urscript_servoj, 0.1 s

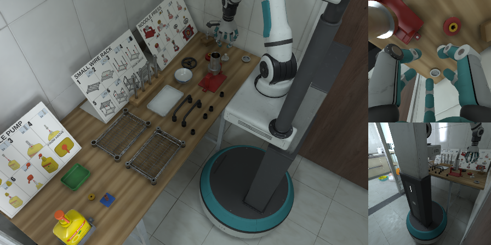R joints 40 33 110 1 37 61, 443 -318 948, 0 1 -100, -20 -98 -1, 58, tips 0 -37 147, 36 -12 147, 22 30 147, -22 30 147, -35 -11 147. Torso joints 761. Base. Camera -117 936 2093, 32 -48 -82, -83 -56 1
servoj([0.6976, 0.5802, 1.9257, 0.0096, 0.6383, 1.0713])
rq_move(161)
set_thumb([0.000, -0.037, 0.147])
set_index([0.036, -0.012, 0.147])
set_middle([0.022, 0.030, 0.147])
set_ring([-0.022, 0.030, 0.147])
set_little([-0.035, -0.011, 0.147])
set_torso([0.761])
set_base([0.000, 0.000, 0.0000])

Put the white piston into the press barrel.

servoj([0.7359, 0.7038, 1.8340, 0.0031, 0.6033, 0.6371])
rq_move(162)
set_ring([-0.021, 0.030, 0.147])
set_base([0.000, 0.000, -0.0001])
